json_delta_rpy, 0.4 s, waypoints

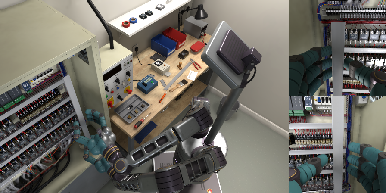R 790 48 648, 64 -77 -1, -77 -64 0, 54, tips 0 -43 232, 37 40 235, 0 40 234, -37 40 234. L 802 32 348, 66 -75 0, 75 66 0, 25, tips 0 28 231, 37 -25 234, 0 -25 234, -37 -25 234. Camera 514 712 1666, -5 -63 -77, -100 4 3

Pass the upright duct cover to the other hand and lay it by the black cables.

{"right": {"position": {"x": -22.6, "y": 28.1, "z": 70.6}, "rotation": {"roll": 7.2, "pitch": 3.9, "yaw": 2.8}, "grip": 0.40, "thumb": {"thumb_x": 0.0, "thumb_y": -12.5, "thumb_z": 0.0}, "index": {"index_x": 0.0, "index_y": 11.6, "index_z": 0.0}, "middle": {"middle_x": 0.0, "middle_y": 12.6, "middle_z": 0.0}, "ring": {"ring_x": 0.0, "ring_y": 13.1, "ring_z": 0.0}}, "left": {"position": {"x": -1.5, "y": 0.9, "z": -1.8}, "rotation": {"roll": 0.1, "pitch": 1.0, "yaw": 0.7}, "grip": 0.05, "thumb": {"thumb_x": 0.0, "thumb_y": -34.1, "thumb_z": -15.5}, "index": {"index_x": 0.0, "index_y": 17.9, "index_z": -6.8}, "middle": {"middle_x": 0.0, "middle_y": 17.7, "middle_z": -6.3}, "ring": {"ring_x": 0.0, "ring_y": 17.8, "ring_z": -6.3}}}
